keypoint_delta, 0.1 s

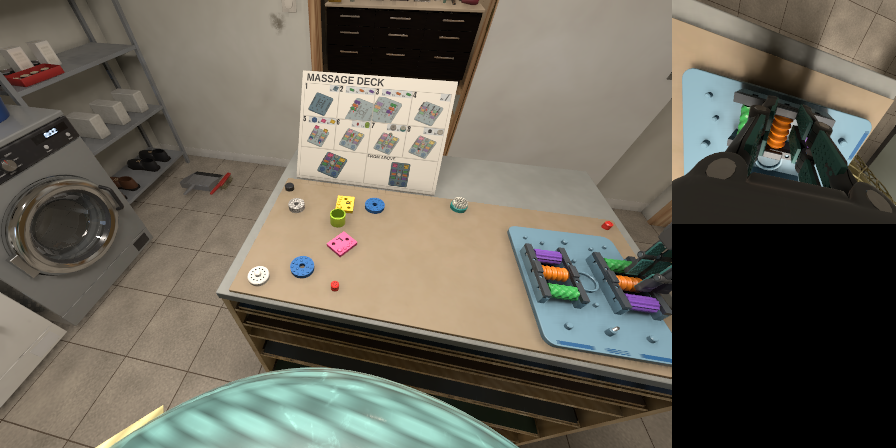R 616 468 300, 2 100 0, -17 0 -98, 27. Camera 539, 0 73 69, 100 0 0

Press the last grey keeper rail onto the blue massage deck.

R500500500498499491501499508
